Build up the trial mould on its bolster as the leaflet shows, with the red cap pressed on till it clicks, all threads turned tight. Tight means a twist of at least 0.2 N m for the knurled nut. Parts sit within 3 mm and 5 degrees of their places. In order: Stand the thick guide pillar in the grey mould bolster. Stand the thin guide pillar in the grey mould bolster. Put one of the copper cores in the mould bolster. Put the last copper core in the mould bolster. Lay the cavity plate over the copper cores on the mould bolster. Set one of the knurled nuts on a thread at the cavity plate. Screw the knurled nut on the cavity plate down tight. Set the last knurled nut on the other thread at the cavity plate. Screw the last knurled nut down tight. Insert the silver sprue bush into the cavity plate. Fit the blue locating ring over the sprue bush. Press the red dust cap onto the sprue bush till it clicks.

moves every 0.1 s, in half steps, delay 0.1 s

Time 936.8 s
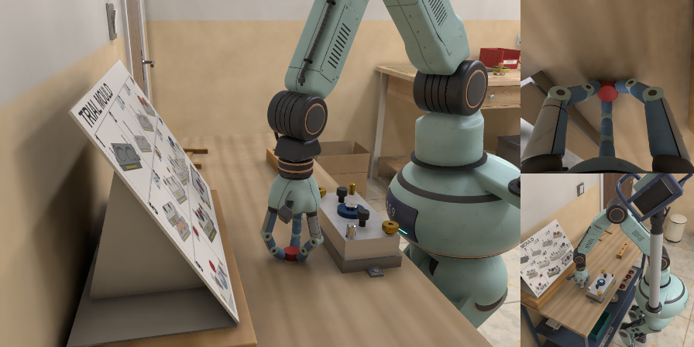C520 R515603418500600500427500569024t500480646i518511646m483509646e552470455

R511446506492502506500
R532424518483504514500
R551412529476506519500
R571418540484508513500
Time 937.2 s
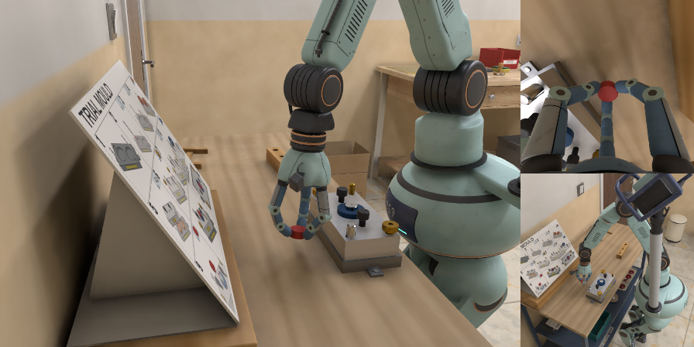C520 R521588421490599488429501571024t500480646i518511646m483509646e566457466

R582430545496508502500
R587450546511506486500
R585470545525506476500
R558506530522504479500
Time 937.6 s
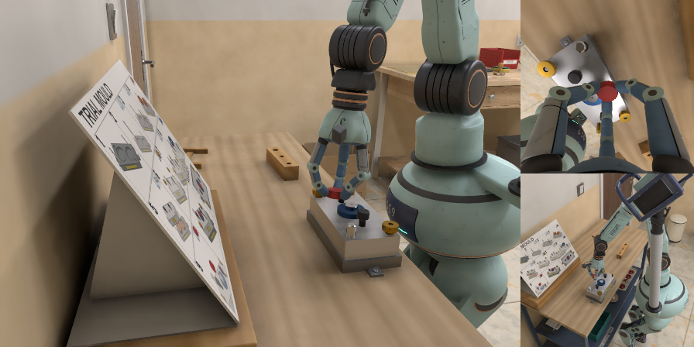C520 R540576432495600494433501574024t500480646i518511646m483509646e583449479

R527534515512502489500
R509530505
hold
R502502501
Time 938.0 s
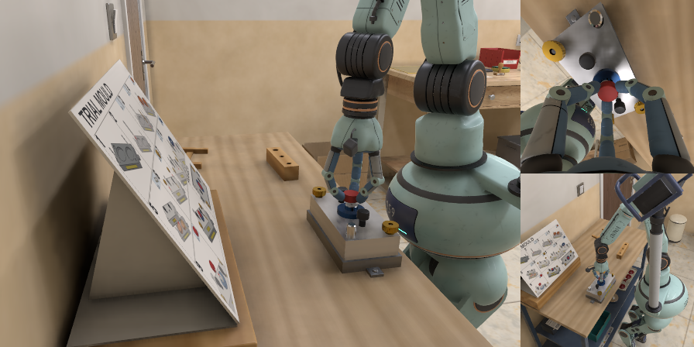C520 R543581434500600499434500575024t500480646i518511646m483509646e580450476

hold
hold
R501506498
R503512500503500500500
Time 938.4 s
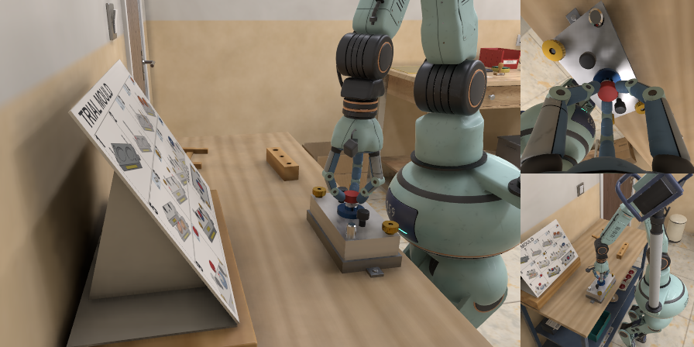C520 R544582434500600499434500575024t500480646i518511646m483509646e579450475

R503514500
R500514500500500500500
R500514500
R500514500
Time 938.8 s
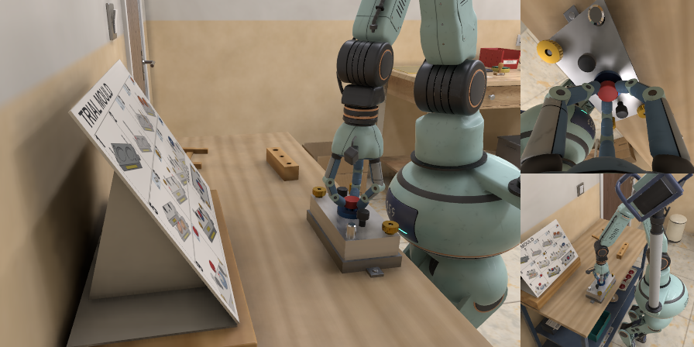C520 R544585434500600500434500575024t500480646i518511646m483509646e577451473

R500514500
R500516500
R500520500
R500524500
